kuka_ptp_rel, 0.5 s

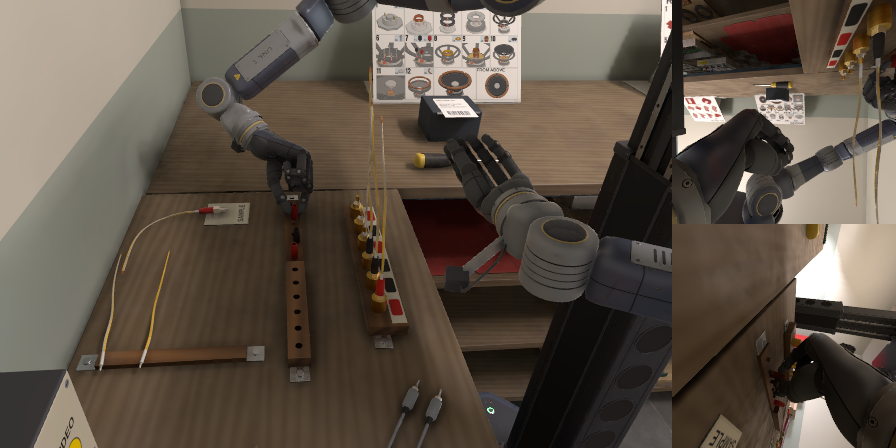R joints 41 78 -126 51 -31 97 -23, 412 -205 27, -3 79 -62, -100 -4 0, 0, tips 15 36 124, 16 57 126, 7 44 68, -10 40 60, -21 40 55. L joints -44 -40 11 127 97 -56 124, 199 -59 196, 34 -82 46, 48 57 66, 0, tips 15 -41 123, 22 -51 126, 4 -50 125, -12 -51 122, -27 -53 109. Torso joints 627. Base. Camera 466 542 493, -14 -82 -56, -99 15 3

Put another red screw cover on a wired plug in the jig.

R: PTP_REL {A1 2.18, A2 -1.15, A3 5.69, A4 1.50, A5 -5.04, A6 1.65, A7 3.17}
R: SET_middle({middle_x 0.0, middle_y 0.1, middle_z -2.8})
R: SET_ring({ring_x -0.8, ring_y 1.6, ring_z -2.3})
R: SET_little({little_x -0.5, little_y 0.3, little_z -1.4})
L: PTP_REL {A1 -0.01, A2 -0.02, A3 0.01, A4 0.06, A5 -0.02, A6 0.01, A7 0.05}
